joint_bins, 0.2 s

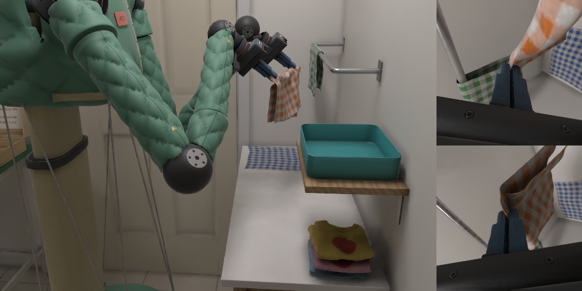R joints 40 25 -57 137 9 -102 -11, 616 13 1216, 75 16 -64, -66 26 -71, 3. L joints 13 -4 -10 135 -19 -99 78, 687 188 1218, 75 17 -64, -66 26 -71, 2. Torso joints 915. Base. Camera 585 -1347 1477, -10 93 -34, 99 10 -2

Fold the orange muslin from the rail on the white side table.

116 127 122 122 112 128 141 10 120 133 131 119 145 140 121 0 128 128 128 128
